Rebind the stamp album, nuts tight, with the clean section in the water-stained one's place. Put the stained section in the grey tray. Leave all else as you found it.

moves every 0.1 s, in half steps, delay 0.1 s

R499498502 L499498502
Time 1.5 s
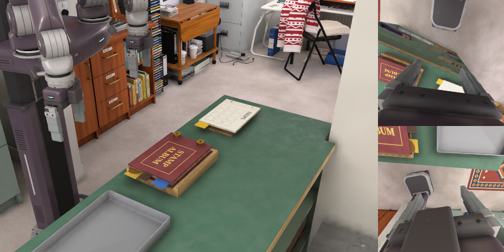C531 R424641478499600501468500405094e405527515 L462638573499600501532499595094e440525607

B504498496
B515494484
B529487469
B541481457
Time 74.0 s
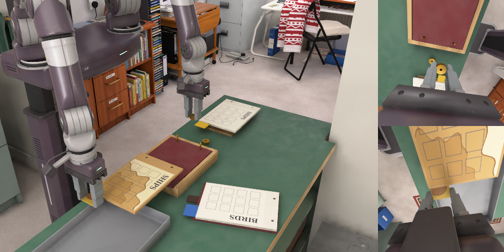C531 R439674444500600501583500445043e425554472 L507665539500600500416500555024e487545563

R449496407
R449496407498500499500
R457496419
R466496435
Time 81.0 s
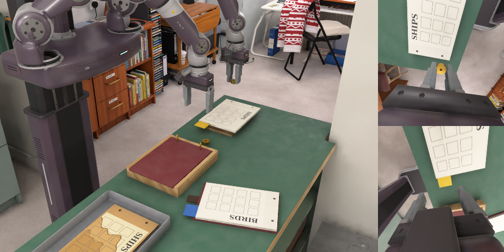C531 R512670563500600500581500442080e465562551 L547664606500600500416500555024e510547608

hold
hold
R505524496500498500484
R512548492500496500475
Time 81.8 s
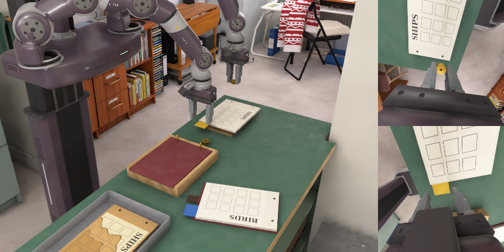C531 R515683561500600500583501444055e468573550 L547664606500600500416500555024e510547608

R498520499
hold
hold
R498498501500500500460
R498498501500500500460
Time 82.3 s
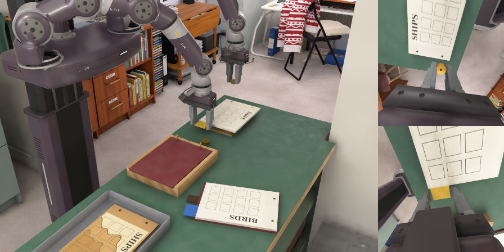C531 R515687560500600500583500444055e469578550 L547664606500600500416500555024e510547608

R498498499500500500460
R498498499500500500490
R498498499500500500490
R498498499500500500490
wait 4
R496472501
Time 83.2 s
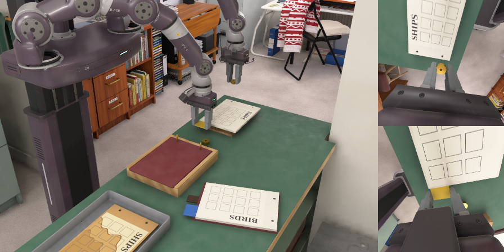C531 R515687560500600500583500444043e469578550 L547664606500600500416500555024e510547608

R495444497
R486428481
R469430459 L496496499500500500500
R453454433
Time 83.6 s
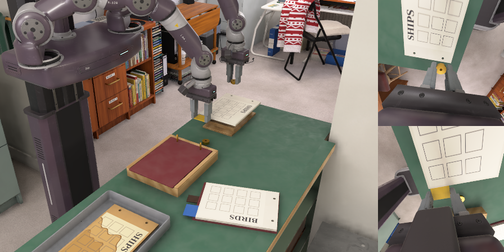C531 R515680560500600500583500444043e467569549 L547664606500600500416500555024e510547608

R442482417 L494496495
R435496411 L485498477
R435498409498500499500 L472500456
R434500407 L459498435
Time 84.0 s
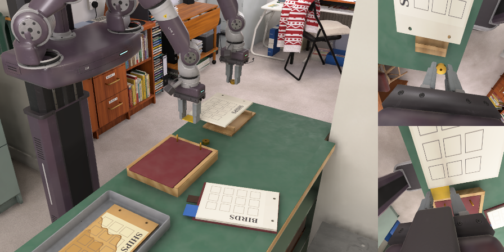C531 R503672543500600501583501444043e463557539 L546664604500600500416500555024e509546606

R434498407 L450498419
R435498409 L446498412
R435498409 L446500410
R435498409 L446500410
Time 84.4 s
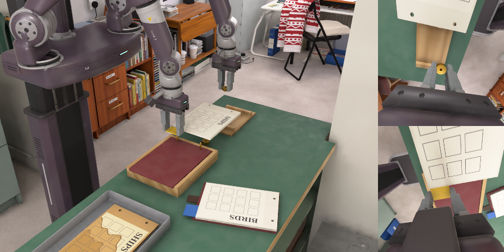C531 R489672524500600500583500445043e459551526 L536664588500600501416500555024e505544596

R435498409 L444500410
R435500409 L444498412
R433500410 L446498410
R435498411 L446500410
